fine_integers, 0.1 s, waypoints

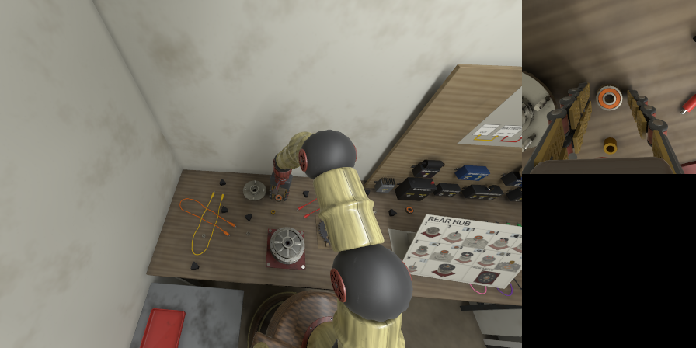R 563 312 28, -1 -1 -100, 0 -100 1, 51. Base. Camera 47 222 975, 53 19 -82, 35 -94 0
56287,31224,2830,31346,-13,-146,5065,0,0,0

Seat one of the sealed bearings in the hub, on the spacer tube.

56232,31207,2849,31411,0,-16,1065,52,83,-1
